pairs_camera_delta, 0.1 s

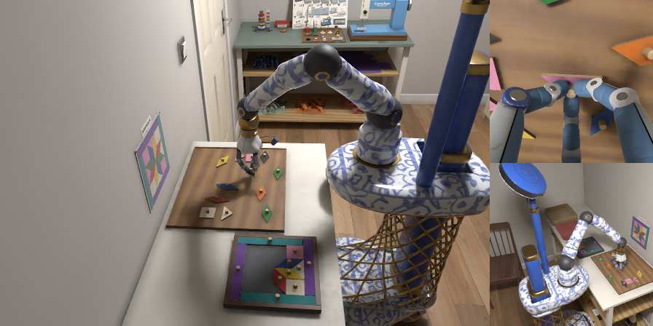R 22 19 1439, 4 81 59, -51 52 -68, 7, tips 0 -12 146, 10 5 146, -10 6 146. Base. Camera 1717, -5 -81 -59

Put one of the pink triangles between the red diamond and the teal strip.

position x=+3 y=+17 z=-36 rotation rx=+0.3 ry=+5.7 rz=+4.1 grip=-7 thumb thumb_x=+0 thumb_y=+7 thumb_z=-3 index index_x=-9 index_y=-6 index_z=-6 middle middle_x=+10 middle_y=-6 middle_z=-6 | base forward=+0 left=+0 turn_left=+0.0
